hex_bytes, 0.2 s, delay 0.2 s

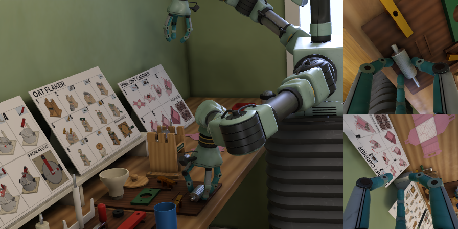R -8 248 2169, -22 97 9, 18 13 -98, 42, tips 0 -29 147, 25 15 147, -25 15 147. L 37 639 1553, -18 98 7, -91 -19 38, 45, tips 0 35 147, 24 -14 147, -25 -14 147. Base. Camera 670, -2 25 97, 100 9 0

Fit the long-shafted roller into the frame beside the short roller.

800800800800800800B53800800800800800800800800800800800800800800800C5E8008008007D38177F48258157F4800800800
